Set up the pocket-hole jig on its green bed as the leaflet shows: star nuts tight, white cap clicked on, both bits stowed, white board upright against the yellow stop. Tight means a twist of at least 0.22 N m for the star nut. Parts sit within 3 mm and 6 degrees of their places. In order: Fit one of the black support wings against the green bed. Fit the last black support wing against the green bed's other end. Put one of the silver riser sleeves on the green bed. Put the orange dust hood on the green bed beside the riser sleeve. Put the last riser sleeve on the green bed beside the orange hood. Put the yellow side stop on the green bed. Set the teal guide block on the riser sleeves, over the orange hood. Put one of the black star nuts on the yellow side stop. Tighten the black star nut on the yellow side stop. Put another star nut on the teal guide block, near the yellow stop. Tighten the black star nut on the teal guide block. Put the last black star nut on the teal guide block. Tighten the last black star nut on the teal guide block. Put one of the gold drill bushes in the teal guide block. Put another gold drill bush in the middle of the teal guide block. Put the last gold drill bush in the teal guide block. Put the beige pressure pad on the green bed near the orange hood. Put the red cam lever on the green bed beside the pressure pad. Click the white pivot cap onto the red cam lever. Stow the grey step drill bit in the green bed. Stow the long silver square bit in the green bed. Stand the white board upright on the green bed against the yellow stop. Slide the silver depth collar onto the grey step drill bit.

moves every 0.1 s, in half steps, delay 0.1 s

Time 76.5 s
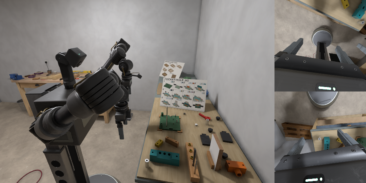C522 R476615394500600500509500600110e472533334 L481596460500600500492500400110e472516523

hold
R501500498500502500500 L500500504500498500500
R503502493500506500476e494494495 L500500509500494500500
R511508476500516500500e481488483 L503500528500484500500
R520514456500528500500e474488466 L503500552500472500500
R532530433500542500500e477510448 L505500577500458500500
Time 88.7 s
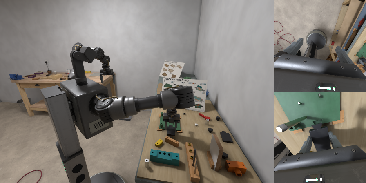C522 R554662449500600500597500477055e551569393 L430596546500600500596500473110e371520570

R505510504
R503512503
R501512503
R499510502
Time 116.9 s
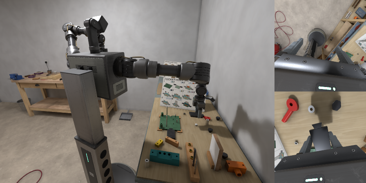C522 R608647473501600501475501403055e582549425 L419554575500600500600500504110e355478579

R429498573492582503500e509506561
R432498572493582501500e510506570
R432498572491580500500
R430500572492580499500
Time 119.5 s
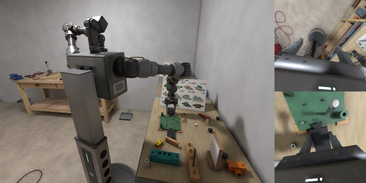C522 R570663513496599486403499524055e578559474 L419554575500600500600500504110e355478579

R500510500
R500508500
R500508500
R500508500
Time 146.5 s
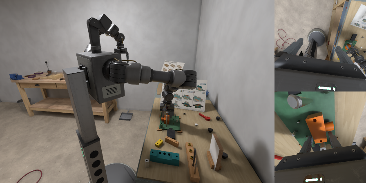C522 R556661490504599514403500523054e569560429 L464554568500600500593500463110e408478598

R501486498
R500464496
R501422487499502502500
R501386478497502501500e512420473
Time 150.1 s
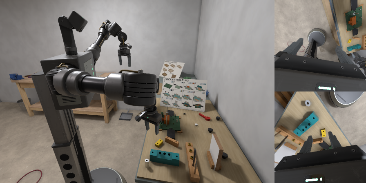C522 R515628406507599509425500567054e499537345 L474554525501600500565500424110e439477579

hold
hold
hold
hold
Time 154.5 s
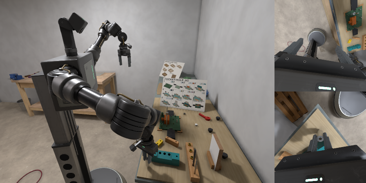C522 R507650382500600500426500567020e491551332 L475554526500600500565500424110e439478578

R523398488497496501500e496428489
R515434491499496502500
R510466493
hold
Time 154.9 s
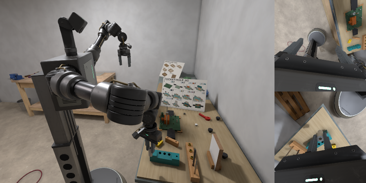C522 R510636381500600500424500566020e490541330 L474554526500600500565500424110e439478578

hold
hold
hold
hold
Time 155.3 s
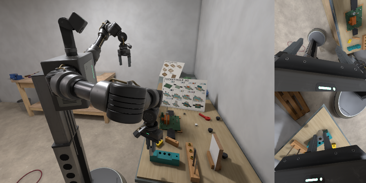C522 R511636380500600500424500565020e490541330 L475554526500600500565500424110e439478578

B500500503
B500500512
B500500526
R501498503 B500500540
R501498507 L498500505 B500500553
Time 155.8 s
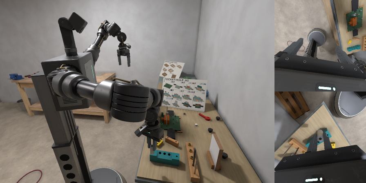C522 R514636385500600500421500562020e497541336 L471554529500600500568500427110e431478581

B500500563
B500500571
L497500503 B500500577
B500500579
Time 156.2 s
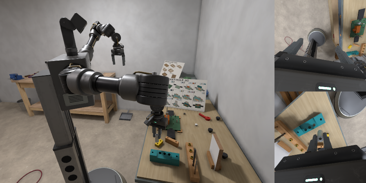C522 R524636410500600500411500546020e518541360 L455554543500600500581500441110e405478586

R500500500 B500500579
B500500576
B500500571
L501500498 B500500565
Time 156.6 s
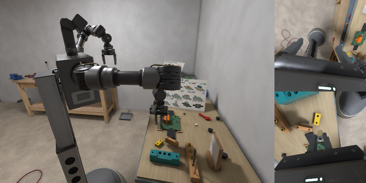C522 R530636441500600499403500526020e535541390 L433554555500600500592500460110e375478586

R499498497 B500500553
B500500542
B500500529
R502500496 L503498497 B500500514
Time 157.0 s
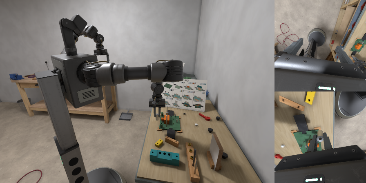C522 R530636462500600499401500510020e542541409 L417554560500600500597500475110e358478583

R502500495
hold
hold
hold
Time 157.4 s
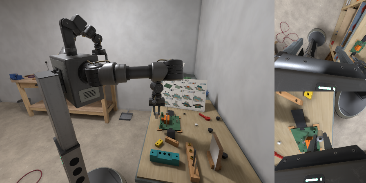C522 R530636462500600500400500510020e542541409 L417554560500600500597500475110e357478582

hold
R504490502
R510480502500498500500
R531462505500494500500
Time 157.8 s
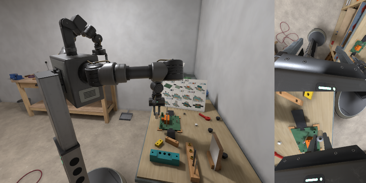C522 R531635462500600500400500510020e542540409 L417554560500600500597500475110e357478582

R550450510500490500500
R568454515500488500500e498456510
R573470518500488500500e498462519
R565490516500488500500e499478522
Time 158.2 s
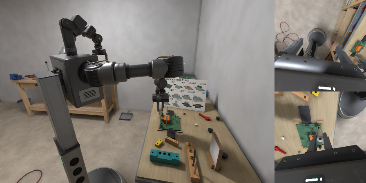C522 R540627464499600499400499504020e542533410 L417554560500600500597500475110e357478583

R554502511501490498500e500494515
R536508508
R521512503
R506510501
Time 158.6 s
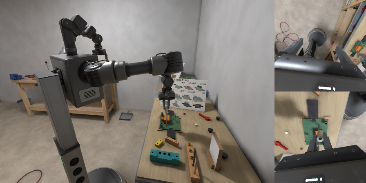C522 R550627467500600500400500498020e542533412 L417554560500600500597500475110e357478583

R500506500
R499502502
hold
hold
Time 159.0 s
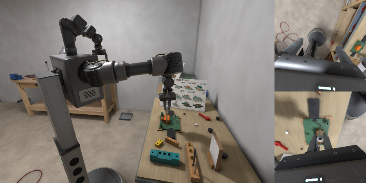C522 R550628467500600500400500498020e542533412 L417554560500600500597500475110e357478583

hold
hold
R501502498500498500500
R501506498
R503510499
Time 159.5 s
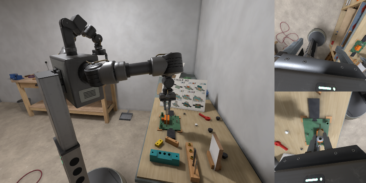C522 R550629466500600500400500497020e542534412 L417554560500600500597500475110e357478583

R503512499499500502500
R502512501
R500512500
R500508500
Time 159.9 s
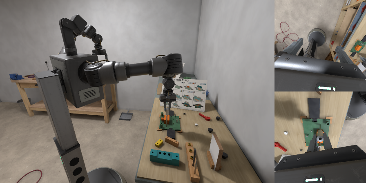C522 R551632467499600499400499497020e542535413 L417554560500600500597500475110e357478583

R498508499
R498508499
R498512499
R500512500
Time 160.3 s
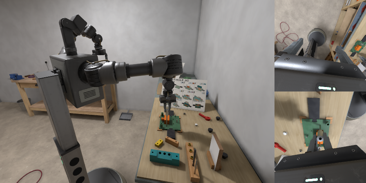C522 R550633466499600500400499497020e542536413 L417554560500600500597500475110e357478583

R500512500
R500512500
R500510500
hold
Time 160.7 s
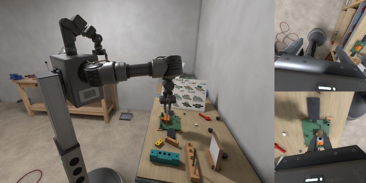C522 R550634466500600500400500497020e542537414 L416554560500600500597500475110e357478583

hold
hold
hold
R501506498
R499504497
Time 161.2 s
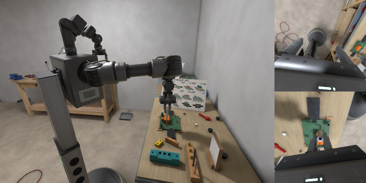C522 R550634466500600500400500497020e542537413 L416554560500600500597500475110e357478583

R502504496
R503504499
hold
R504504502
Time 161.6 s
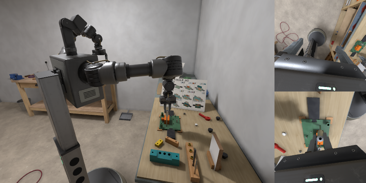C522 R551634466499600500400499497020e542537413 L416554560500600500597500475110e357478583

R501504503
hold
R498504504
R497504501
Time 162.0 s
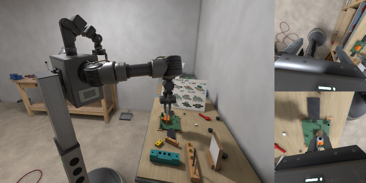C522 R551634466499600499400499497020e542537414 L417554560500600500597500475110e357478583

R496504500
R497502497
R500500496
hold
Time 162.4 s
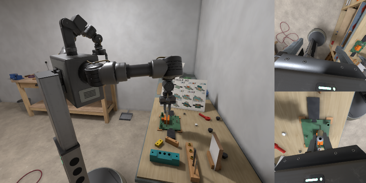C522 R550635466500600500400500497020e542538413 L417554560500600500597500475110e357478583

R501502498
R502504501
hold
hold
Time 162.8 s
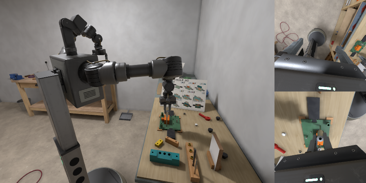C522 R551636466499600500400499497020e542538414 L417554560500600500597500475110e357478583

hold
R500508500
R498518499
R498534499
R500544500
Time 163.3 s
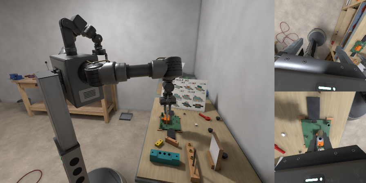C522 R550638466499600500400499497020e542540414 L417554560500600500597500475110e357478583

R500552500
R500554500
R500556500e498526514
R500554500e498526514
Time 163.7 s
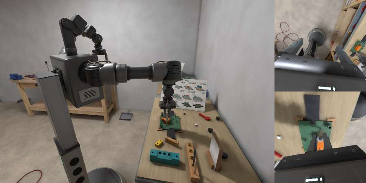C522 R551649466499600499400499497020e542546417 L417554560500600500597500475110e357478583

R500552500
R498546499
R500532500
R500518500
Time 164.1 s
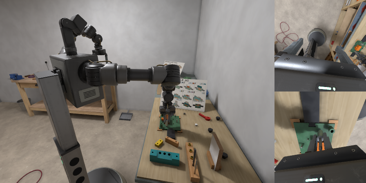C522 R550657466499600499400499497020e541551419 L417554560500600500597500475110e357478583

hold
R498502499
hold
hold
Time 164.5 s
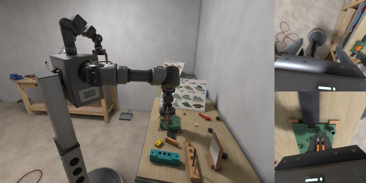C522 R550659467500600500400500497020e541552419 L417554560500600500597500475110e357478583

R501500498500500500510
R501500498500500500508
hold
hold
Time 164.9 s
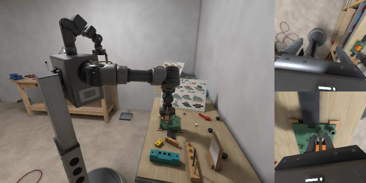C522 R551659466500600500400500497029e541552419 L417554560500600500597500475110e357478583

R500496500
R499488502
R499464502
R500434500
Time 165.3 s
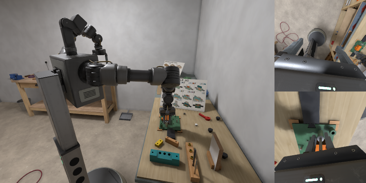C522 R550657466500600499400500497028e542550418 L417554560500600500597500475110e357478583

R499408497500494500500
R495396491500486500500e502430470
R490390478500464500500
R482388463500440500500
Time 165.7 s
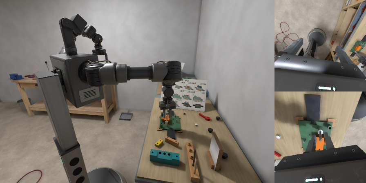C522 R550640466500600500400500491028e542538412 L417554560500600500597500475110e357478583

R474396446499414502500
R468410435499394502500
R465434427499380502530e482454419
R464464424499374502500e481470421
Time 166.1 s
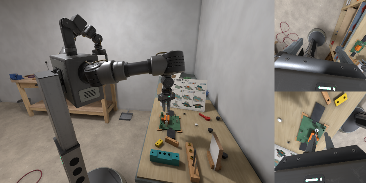C522 R545620454500600500427500431028e540527398 L417554560500600500597500475110e357478583

R464496424499374502500
R463524426500374500500
R464552429500378500500
R466582430500382500500
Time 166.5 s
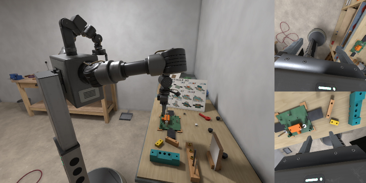C522 R539621442500600500491500400058e536529384 L417554560500600500597500475110e357478583

R469602438500396500500e489566456
R472610446500410500500e491578461
R480606458500428500500
R485600469500448500500
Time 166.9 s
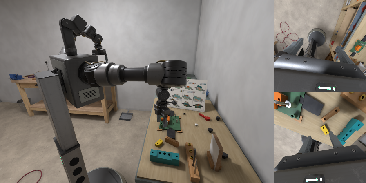C522 R533640430499600500554500416058e535542377 L417554560500600500597500475110e357478583

R489588480500466500500e497552497
R494570489501482498500
R498548495501492498500
R501526498
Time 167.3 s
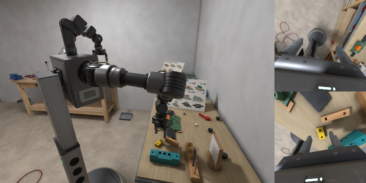C522 R531657426500600500571500429058e534550378 L417554560500600500597500475110e357478582

R498510499
R499502502
hold
hold
